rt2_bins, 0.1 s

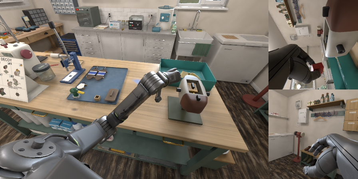R 487 -414 1079, 79 8 -61, 45 -76 48, 34, tips 12 16 104, 20 62 105, 5 62 105, -8 33 55, -18 32 50. L 616 70 1139, 80 23 -55, -45 85 -29, 2, tips 13 -29 104, 13 -51 105, 6 -38 53, -8 -34 48, -18 -34 43. Base. Head 27 42. Camera 127 36 1473, 66 33 -67, 45 -89 0

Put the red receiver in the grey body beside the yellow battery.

0 128 128 128 128 128 128 149 128 128 128 128 128 128 128 128 128 128 128 128 128 128 128 130 108 123 136 138 120 255 128 128 128 128 128 128 128 128 128 128 128 128 128 128 128 128 128 128 128 128
